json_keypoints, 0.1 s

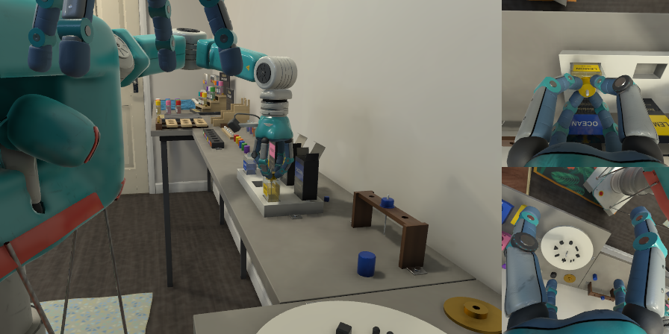R 295 -140 324, 0 0 -100, 0 100 0, 126, tips 0 -73 123, 72 0 123, 0 72 123, -72 0 123. L 346 425 88, -1 0 -100, -92 39 0, 16, tips 0 17 123, 14 0 122, 0 -12 122, -15 0 123. Base. Camera 424 -423 321, -14 96 -25, 99 15 1
{"right": {"points": [295.0, -140.6, 443.9, 294.7, -213.5, 323.8, 294.6, -67.4, 323.9], "thumb": [0.0, -72.6, 123.2], "index": [72.4, 0.0, 123.3], "middle": [0.0, 72.4, 123.3], "ring": [-72.4, 0.0, 123.3]}, "left": {"points": [347.3, 425.6, 208.4, 329.7, 432.2, 88.5, 363.3, 418.0, 88.3], "thumb": [0.0, 17.4, 123.4], "index": [14.1, 0.0, 121.9], "middle": [0.0, -12.5, 122.0], "ring": [-15.1, 0.0, 122.9]}, "base": [0.0, 0.0, 0.000]}

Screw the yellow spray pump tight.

{"right": {"points": [294.7, -140.5, 443.9, 294.6, -213.5, 323.9, 294.5, -67.4, 324.0]}, "left": {"points": [346.6, 425.5, 207.8, 328.5, 433.3, 87.9, 362.7, 417.0, 87.7], "thumb": [0.0, 19.4, 123.4], "index": [15.5, 0.0, 122.0], "middle": [0.0, -13.5, 121.0], "ring": [-15.1, 0.0, 121.9]}}
